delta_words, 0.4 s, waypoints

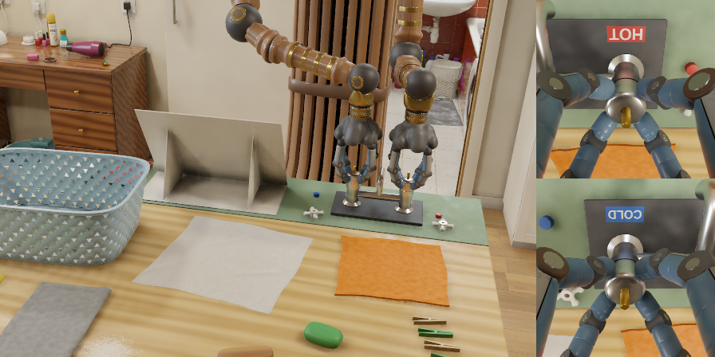R 265 793 1649, 0 100 0, 54 0 -84, 34, tips 0 -27 178, 26 0 179, 0 26 178, -27 0 178. L 410 792 1615, 0 100 0, 84 0 54, 34, tips 0 28 179, 28 0 179, 1 -25 179, -25 0 178. Base. Camera 899, 1 44 90, 100 -2 0

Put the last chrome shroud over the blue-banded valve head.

R left 1 ccw 1 open 4t500497500i503500500m500502500r498500500 L right 1 down 1 tipaway 0 open 5t500503500i503500500m500497500r498500501 B500500500
